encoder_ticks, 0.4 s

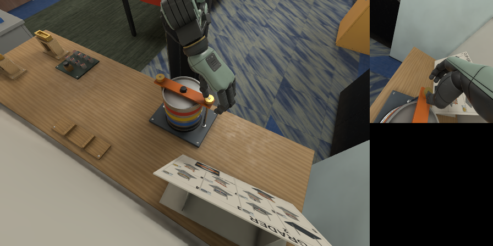R joints 23 12 114 31 -103 -46, 550 -78 221, 0 -1 -100, 81 59 -1, 44, tips 14 33 146, 27 95 150, 5 96 150, -16 97 146. Torso joints 756. Base. Camera 868 -249 656, -48 12 -87, 23 97 0
2311,2182,3349,2404,877,1530,44,14,33,146,27,95,150,5,96,150,-16,97,146,756,0,0,2048

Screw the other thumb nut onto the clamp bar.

2333,2163,3354,2419,881,1508,54,11,21,148,27,95,150,5,96,150,-16,97,146,756,0,0,2048
